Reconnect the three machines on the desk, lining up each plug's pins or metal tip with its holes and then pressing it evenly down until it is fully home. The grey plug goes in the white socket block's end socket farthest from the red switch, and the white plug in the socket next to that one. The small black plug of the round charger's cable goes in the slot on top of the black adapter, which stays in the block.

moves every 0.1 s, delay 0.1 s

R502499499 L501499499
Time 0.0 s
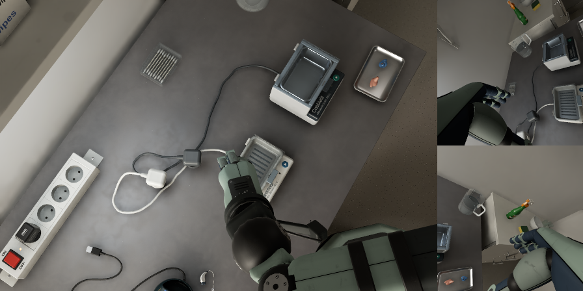C576 R592669349500600499477501597081t513490603i518589604m503590605r489590602e652624285 L512685280500600500524500403080t513510603i518411604m503410605r489410602e573611254

R502502499 L501502499
R501509499e499510501 L501508499e499510501
R501517499e498519501 L502517499e500518501
R501523499e499523501 L501523499e499522502
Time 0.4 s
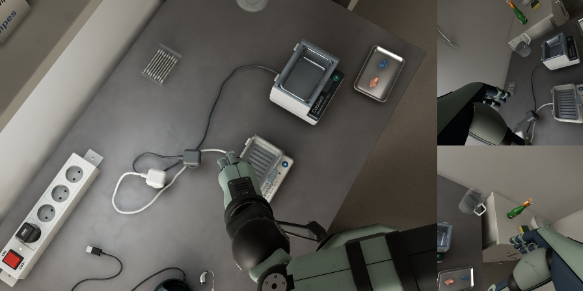C576 R592674349501600499477501597081t513490603i518589604m503590605r489590602e652628285 L512689279500600500524500403080t513510603i518411604m503410605r489410602e572615254

R501524499e500522502 L501523500e498522502
R502522499e500521502 L501521499e499521501
R502519499e499521500 L502519499e499521501
R502517499e498521499 L502517499e500520500
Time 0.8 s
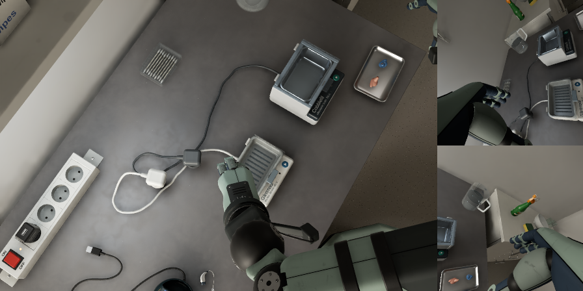C576 R592684349501600499477501597081t513490603i518589604m503590605r489590602e653637285 L512699280500600500524500403080t513510603i518411604m503410605r489410602e572624254

R502512499e497520498 L501512499e502519498
hold
hold
hold
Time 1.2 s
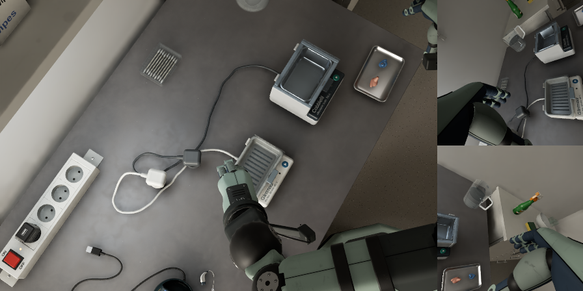C576 R592687349501600499477501597081t513490603i518589604m503590605r489590602e652641285 L512702280500600500524500403080t513510603i518411604m503410605r489410602e573629254

hold
hold
R501500499
Lr500503501
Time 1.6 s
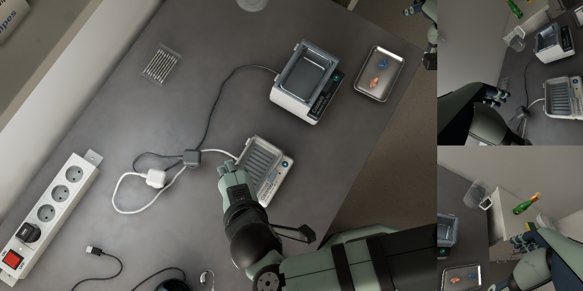C576 R592687349501600499477501597081t513490603i518589604m503590605r489590602e652641285 L512702280500600500524500403080t513510603i518411604m503410605r489410602e573629254

Li501500500m501500500r500520500
Li502500500r501549484
Lm502500500r502551463
Lr502534457
hold
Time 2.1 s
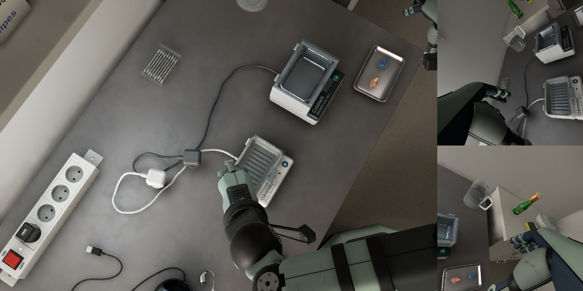C576 R592687349501600499477501597081t513490603i518589604m503590605r489590602e652641285 L512702280500600500524500403080t513510603i519411604m505411605r491462579e573629254

hold
Lr500501495
Lr500500496
Le500497493
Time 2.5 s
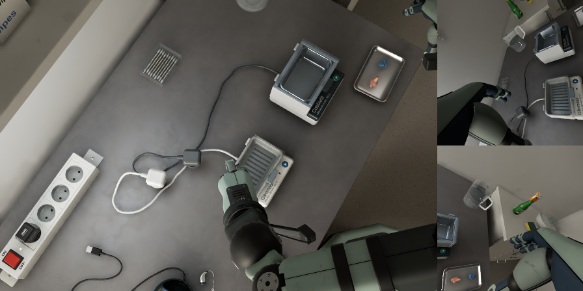C576 R592687349501600499477501597081t513490603i518589604m503590605r489590602e652641285 L512702280500600500524500403080t513511603i520411604m505411605r491467558e573629254

Le500494486
L501499500500498500500t500498501i500505501m500502500
L497502504501492498500t500495501i500508501m500505500
L493505508501485497500e499507515
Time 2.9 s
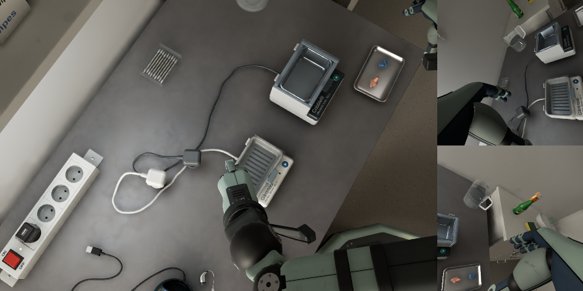C576 R592687349501600499477501597081t513490603i518589604m503590605r489590602e652641285 L512702280501600501527501404080t513510604i520414605m505411605r491466555e573628251

L491507510501482496500t500496501i500504500m500505500e500508518
L491506510502482496500t500495500m500505500
L492506508503482497500t500491501i500503500
L493506507503482497500t501473501i500513501m500512500r500500498
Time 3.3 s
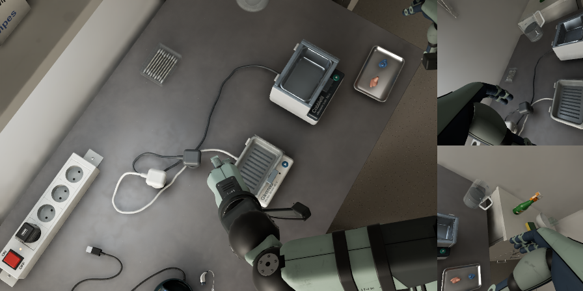C576 R592687349501600499477501597081t513490603i518589604m503590605r489590602e652641285 L507706285506600504551500414072t513503605i520420605m505418605r491466555e574630257

L493505508503482497500t499500500i501500500m500501500r500499500
L493506509503482497500t500506499i500497500r500500501
L493506508503482497500i500493499r500500501
L494506507503482497500t500506499
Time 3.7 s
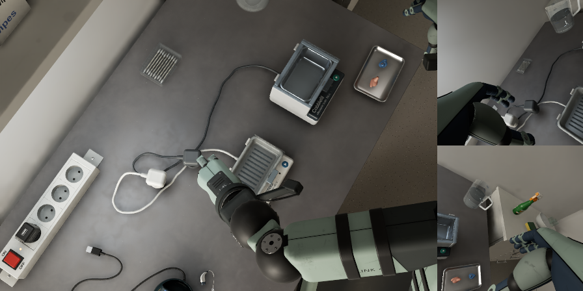C576 R592687349501600499477501597081t513490603i518589604m503590605r489590602e652641285 L504708289509599511572501431064t513498605i520422606m505421605r491466555e576633261

L495506507503483497500
L495506506504482498500
L495506506504482498500
L496506506504482498500
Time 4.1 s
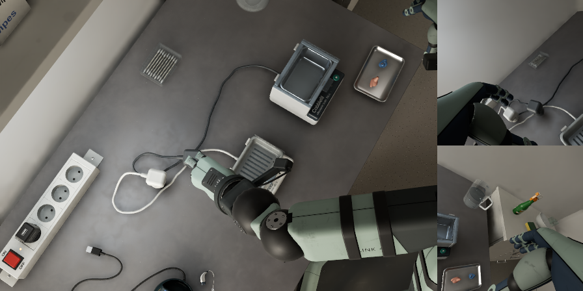C576 R592687349501600499477501597081t513490603i518589604m503590605r489590602e652641285 L501711292510598519588500453069t513501605i520420605m505420605r491466555e578636266

L496506506505482499500
L497506506505482499500
L498506506505482499500
L498506505505482500500
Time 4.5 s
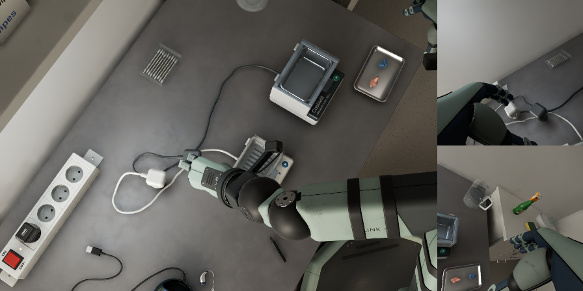C576 R592687349501600499477501597081t513490603i518589604m503590605r489590602e652641285 L499714296506596528598500478069t513502605i520420605m505420605r491466555e582639271

L498506504504482500500e509508508
L498506505504482500500e506502502
L499506505505482501500e503498498
L500506504505482501500e502498498
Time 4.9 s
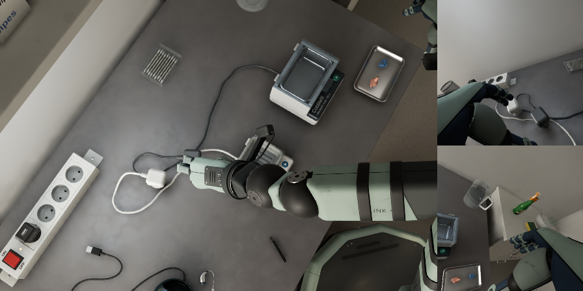C576 R592687349501600499477501597081t513490603i518589604m503590605r489590602e652641285 L497717298498594535600500505069t513502605i520420605m505420605r491466555e585640272

L500506504505482501500e501499499
L500506504505483502500e499500499
L501506504505483502500e497500499
L501506504505482502500e495500501
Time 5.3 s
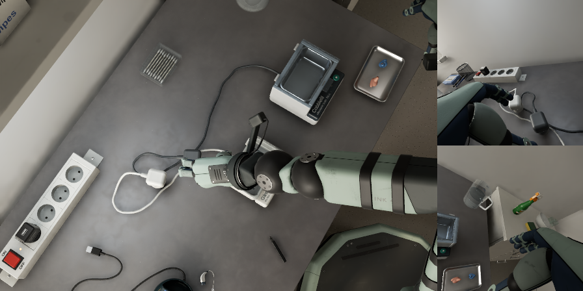C576 R592687349501600499477501597081t513490603i518589604m503590605r489590602e652642285 L496720301486590541595500531069t513502605i520420605m505420605r491466555e585640271

L502505504505482503500e494501503
L502506504504482503500e494504505
L503506504504482503500e494507507
L503506504504483504500e494508508
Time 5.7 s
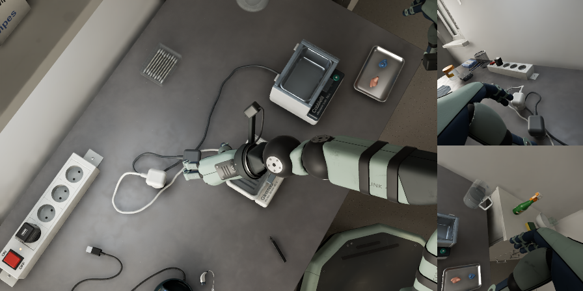C576 R592687349501600499477501597081t513490603i518589604m503590605r489590602e652641285 L496723303472587541583500556069t513502605i520420605m505420605r491466555e583641272

L503506503504483504500
L504507503504482504500
L504506504504483505500
L504506504504483506500e497515514
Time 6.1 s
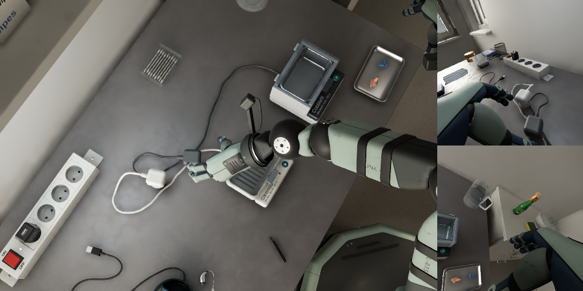C576 R592687349501600499477501597081t513490603i518589604m503590605r489590602e652641285 L497726304457582537565500576069t513502605i520420605m505420605r491466555e583646277

L505506503504482506500e493515513
L505506502503482505500
L505506503503483506500
L506506503503484507500
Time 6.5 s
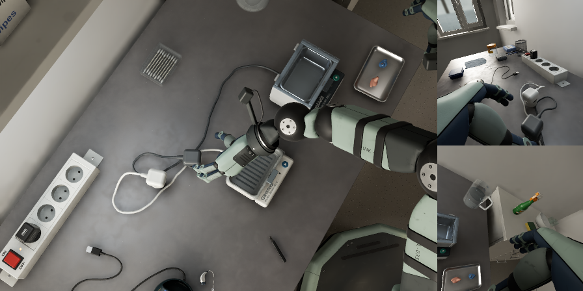C576 R592687349501600499477501597081t513490603i518589604m503590605r489590602e652641285 L498729306441576528543500590069t513502605i520420605m505420605r491466555e581653283

L506507502502483508500
L506506503502483508500
L506506503502484508500
L506506502502485507500
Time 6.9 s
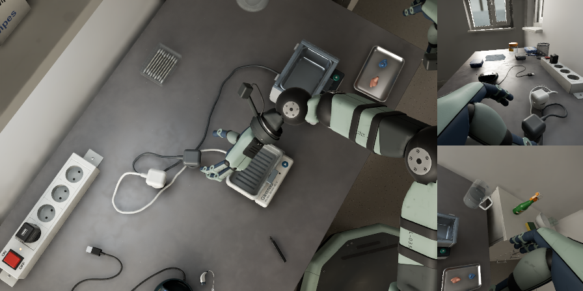C576 R592687349501600499477501597081t513490603i518589604m503590605r489590602e652641285 L500732307428568513518500598069t513502605i520420605m505420605r491466555e582664289

L504503501501491504500
hold
hold
hold
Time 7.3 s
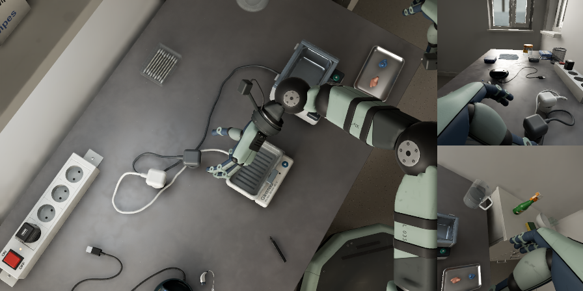C576 R592687349501600499477501597081t513490603i518589604m503590605r489590602e652641285 L501733307424564506507500600069t513502605i520420605m505420605r491466555e582668291

hold
hold
L501498499
L501498498
hold
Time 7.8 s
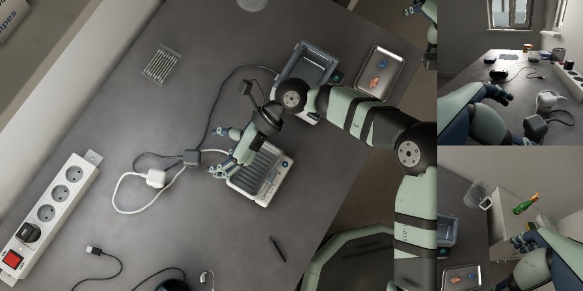C576 R592687349501600499477501597081t513490603i518589604m503590605r489590602e652641285 L501733307424564506508500600069t513502605i520420605m505420605r491466555e582667291

hold
L499500499
L492503498500499500500
L484507497500498500500
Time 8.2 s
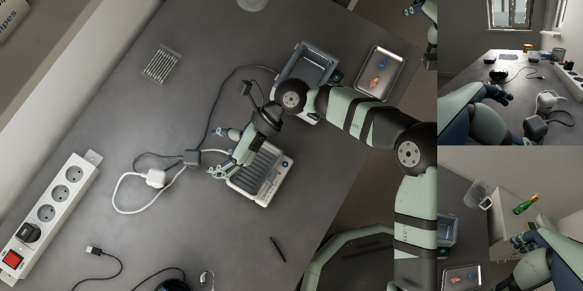C576 R592687349501600499477501597081t513490603i518589604m503590605r489590602e652641285 L499733307424564506507500600069t513502605i520420605m505420605r491466555e580668291

L481510497500498500500
L484511498
L489512499
L492513499
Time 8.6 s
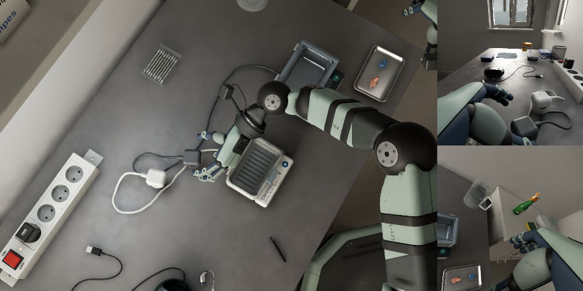C576 R592687349501600499477501597081t513490603i518589604m503590605r489590602e652641285 L492739306424565504505500600069t513502605i520420605m505420605r491466555e575674292

L493515499
L494514499
L497508499500499500500
L500501499
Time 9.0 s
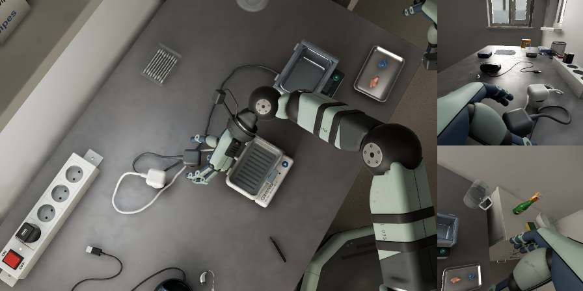C576 R592687349501600499477501597081t513490603i518589604m503590605r489590602e652641285 L489745306424565504505500600069t513502605i520420605m505420605r491466555e572679293

hold
Lt500499500i500503500m500502500
Lt500496500i500506500m500505500
Li500506500
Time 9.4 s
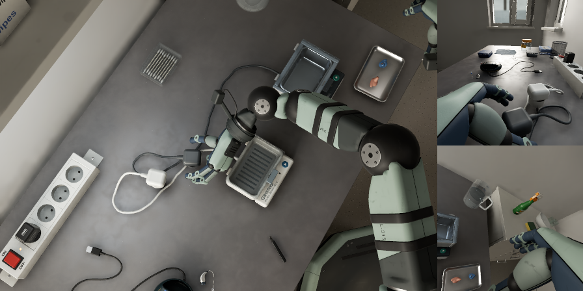C576 R592687349501600499477501597081t513490603i518589604m503590605r489590602e652641285 L489745306424564503504500600065t513500605i520423605m505422605r491466555e571679293

Lt500496500i500506500m500505500
Lt500496500i500506500m500505500
L501499499t500496500i500506500m500505500
Lt500496500i500505500m500505500
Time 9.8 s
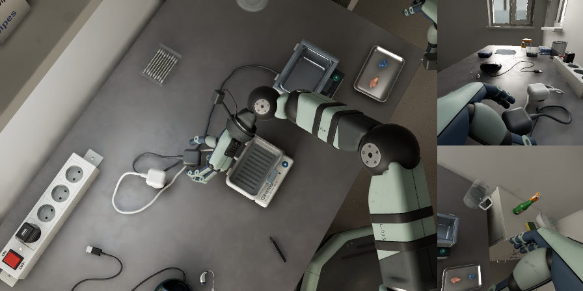C576 R592687349501600499477501597081t513490603i518589604m503590605r489590602e652641285 L489745306424564503504500600054t513495605i520430605m505428605r491466555e571679293

Lt500496500i500505500m500505500
Lt500496500i500505500m500505500
Lt500496500i500505500m500505500
Lt500496500i500505500m500505500
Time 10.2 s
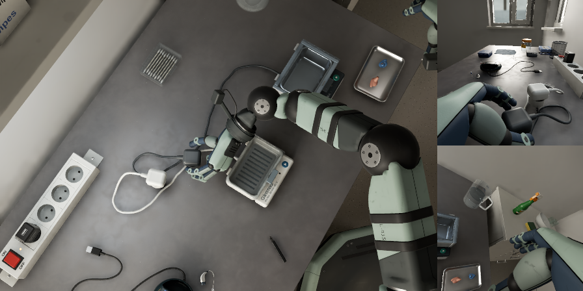C576 R592687349501600499477501597081t513490603i518589604m503590605r489590602e652641285 L489745306424564503504500600043t513491605i520436605m505434605r491466555e571679293

Lt500496500i500505500m500505500
Lt500496500i500504500m500505500
Lt500496500i500504500m500505500
Lt500495500i500504500m500505500
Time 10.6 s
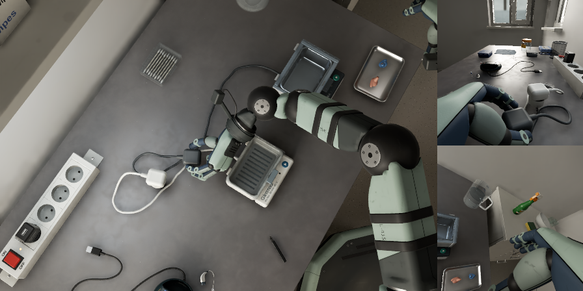C576 R592687349501600499477501597081t513490603i518589604m503590605r489590602e652641285 L489745306424564503504500600034t513487605i520441605m505440605r491466555e571679293

Lt500500499i500499500m500505500
Lt500493499i500503499m500502499
Lt501479496i499509498m500508497r500500498
Lt503467490i498515495m499513494
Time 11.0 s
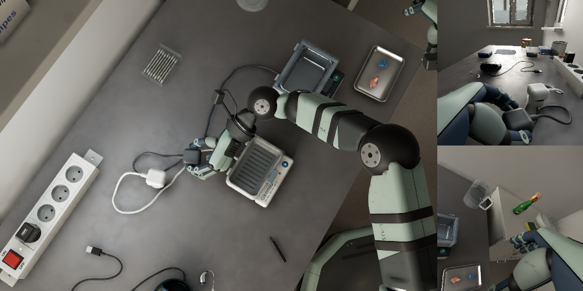C576 R592687349501600499477501597081t513490603i518589604m503590605r489590602e652641285 L489745306424565503504500600032t513486604i520442605m505442605r491466555e571679293

Lt503464488i498517495m499516493r500500497
Lt504465487i498519494m499518493
Lr500500498
Lr500500498
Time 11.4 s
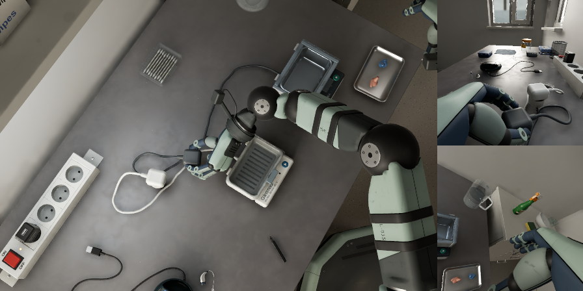C576 R592687349501600499477501597081t513490603i518589604m503590605r489590602e652641285 L489745306424564503504500600030t513484604i520442605m505442605r491466552e571679293

Lr500500498
hold
L501497500r500500498
L500486503
L499475506
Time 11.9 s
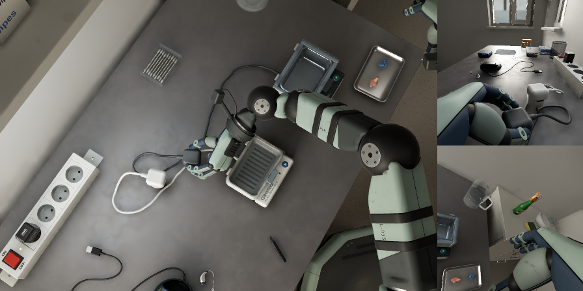C576 R592687349501600499477501597081t513490603i518589604m503590605r489590602e652641285 L488743307424565503504500600030t513484604i520442605m505442605r491466549e572678293

L496470507501501501500r500499498
L491470507500503500500
L480473507500505500500
L470475507500508500500
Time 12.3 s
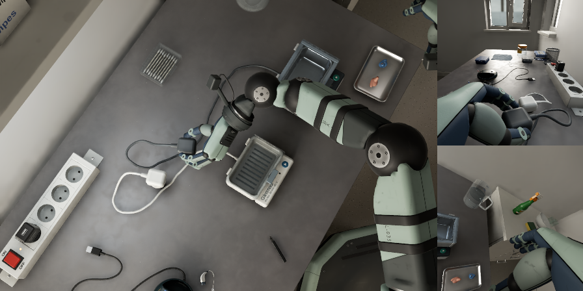C576 R592687349501600499477501597081t513490603i518589604m503590605r489590602e652641285 L484730310424564507508500600030t513484604i520442605m505442605r491465548e571674292

L464478504500510500500r500499499
L462480499500511500500
L462484493501511501500
L462487486501512501500e481488490
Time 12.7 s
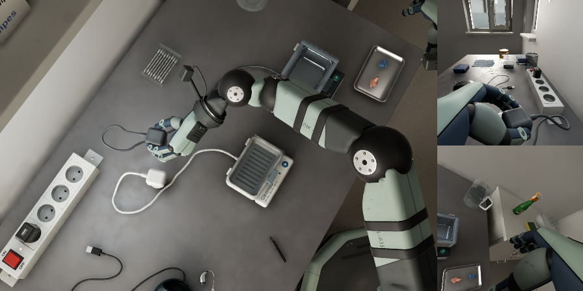C576 R592687349501600499477501597081t513490603i518589604m503590605r489590602e652641285 L467722311426564518524500597030t513484604i520442605m505442605r491464547e563670289

L464494480500512500500
L466498474500512500500
L469503470501511500500
L472506467501510500500
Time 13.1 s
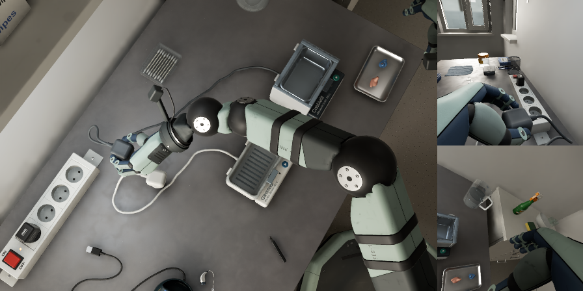C576 R592687349501600499477501597081t513490603i518589604m503590605r489590602e652641284 L451722301430564531541500591030t513484604i520442605m505442605r491464547e554664282

L476509465500509500500
L479510466500508501500
L488506479
hold
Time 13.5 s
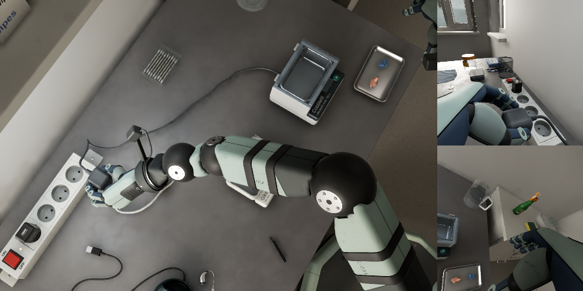C576 R592687349501600499477501597081t513490603i518589604m503590605r489590602e652641285 L442726288434564539551500586030t513484604i520442605m505442605r491464547e546661276

L502498499500500500500
hold
hold
hold
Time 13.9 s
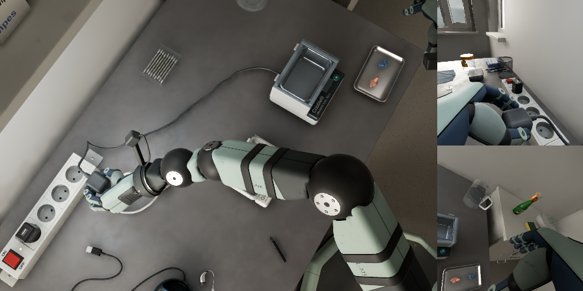C576 R592687349501600499477501597081t513490603i518589604m503590605r489590602e652641285 L442726288434564539551500586030t513484604i520442605m505442605r491464547e546661276

hold
hold
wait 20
L499499500
L489499504502500501500
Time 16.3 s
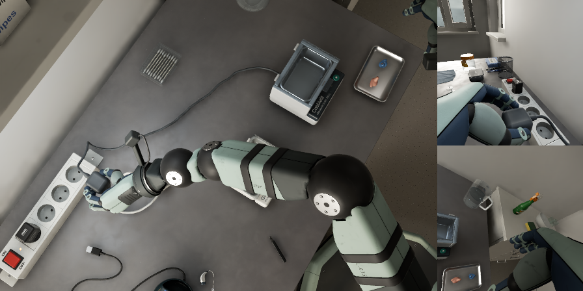C576 R592687349501600499477501597081t513490603i518589604m503590605r489590602e652641285 L442726288434564539551500586030t513484604i520442605m505442605r491464547e546661276

L479500509503499502500
L474502511503499503500
L473502511503500503500
L476502510504500502500
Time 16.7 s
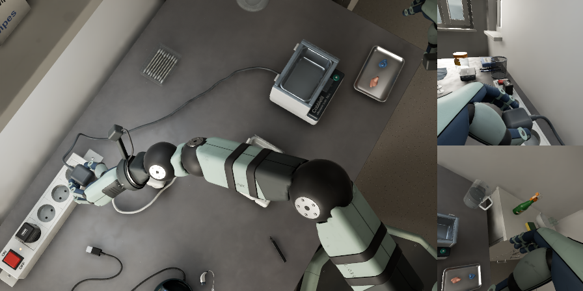C576 R592687349501600499477501597081t513490603i518589604m503590605r489590602e652641285 L431727293432560541550498587030t513484604i520442605m505442605r491464547e539670276

L479503509504499502500
L486507506
L493511503501500501500
L498513500
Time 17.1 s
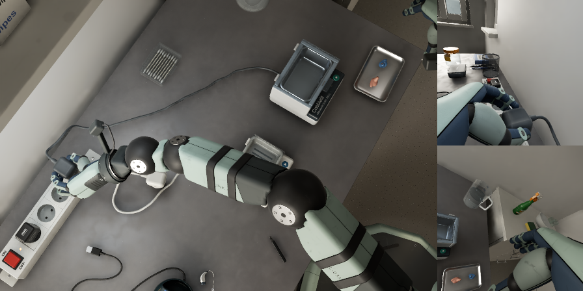C576 R592687349501600499477501597081t513490603i518589604m503590605r489590602e653641285 L424730296431558543549495587030t513484604i520442605m505442605r491464547e533679274

L501513499
L501512499
L501509499
hold
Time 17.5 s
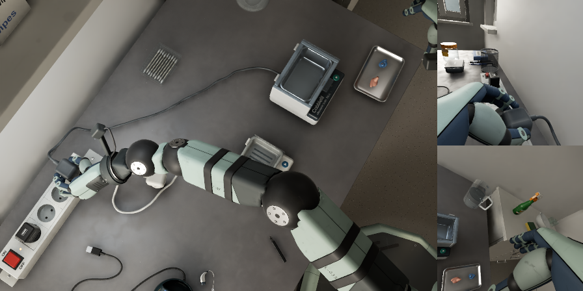C576 R592687349501600499477501597081t513490603i518589604m503590605r489590602e653641285 L424736296430558543550495587030t513484604i520442605m505442605r491464547e532683274

L502500499
hold
hold
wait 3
L502498499
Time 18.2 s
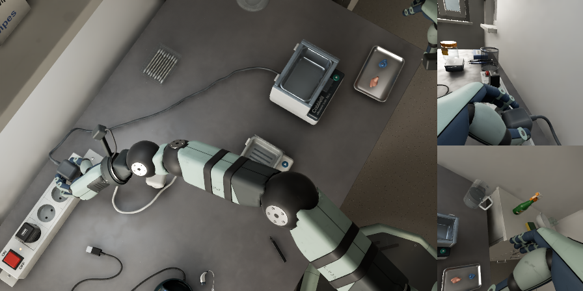C576 R592687349501600499477501597081t513490603i518589604m503590605r489590602e652641285 L424736296430558543550495587030t513484604i520442605m505442605r491464547e532684275

Li497520493m500517492r500499500
hold
hold
hold
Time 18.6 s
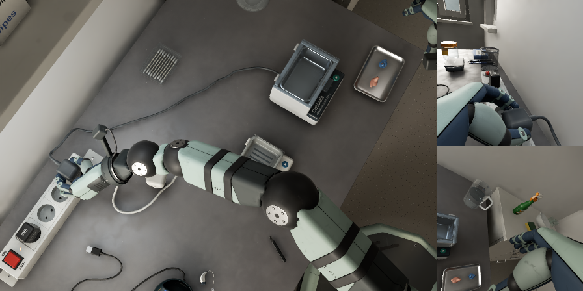C576 R592687349501600499477501597081t513490603i518589604m503590605r489590602e652641285 L424736296430558543550495587030t513485604i519443605m506442605r491463547e532683275

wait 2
L501499498
L500500498
L500502498
L501504499
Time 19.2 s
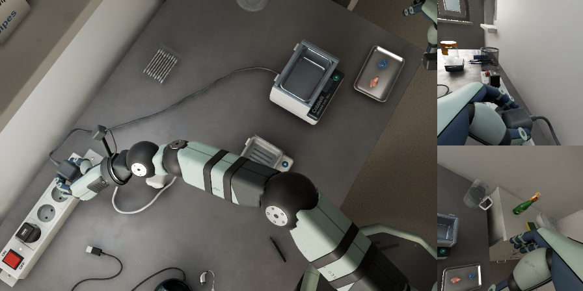C576 R592687349501600499477501597081t513490603i518589604m503590605r489590602e652641285 L424737296430558543550495587030t513485604i519443605m506442605r491463547e532684274

L502506499
L502506499
hold
hold
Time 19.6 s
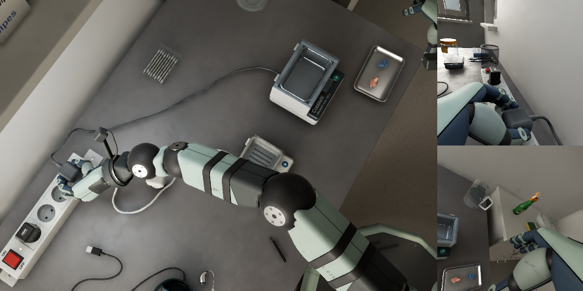C576 R592687349501600499477501597081t513490603i518589604m503590605r489590602e652641285 L424740296430558543550495587030t512485604i519443605m506442605r491463547e531686274

hold
L501502499t506456480i498523491m498521490
L501506499t506454478i497524490m498522489
L501507499
L501507499t507454477i497525489
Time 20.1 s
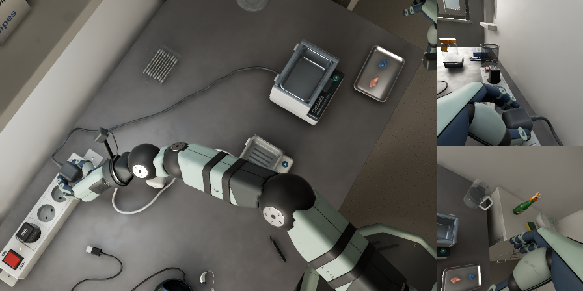C576 R592687349501600499477501597081t513490603i518589604m503590605r489590602e652641285 L424742296430558543550496587029t511485604i516443605m506443605r491463547e531688274

L501509499i503524491
L501512499
L501514500
L499514500
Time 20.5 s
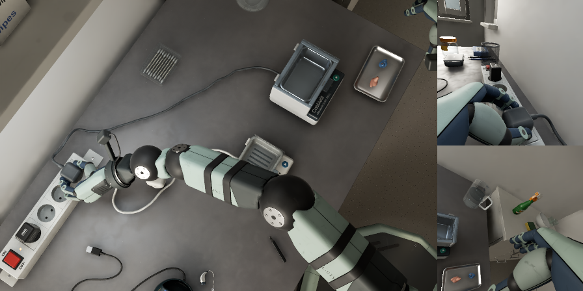C576 R592687349500600499477501597081t513490603i518589604m503590605r489590602e652642285 L424743296430557543550496587029t516486605i526444605m506443604r491463547e531690274

hold
Li490520492
L498511501
hold
